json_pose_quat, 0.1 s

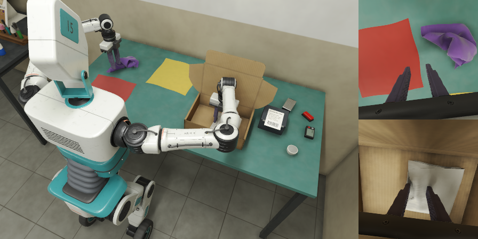R 461 -452 19, 0 0 -100, -3 -100 0, 40. L 541 209 113, 0 0 -100, 100 1 0, 39. Base. Camera -360 -579 1018, 58 25 -77, 40 -91 1
{"right": {"position": [0.461, -0.452, 0.019], "rotation": [0.001, 1.000, -0.017, 0.001], "gripper": 0.040}, "left": {"position": [0.541, 0.209, 0.113], "rotation": [0.001, 0.702, 0.712, 0.000], "gripper": 0.039}, "base": [0.000, 0.000, 0.000]}

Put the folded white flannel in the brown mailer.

{"right": {"position": [0.461, -0.452, 0.022], "rotation": [0.000, 1.000, -0.017, 0.001]}}
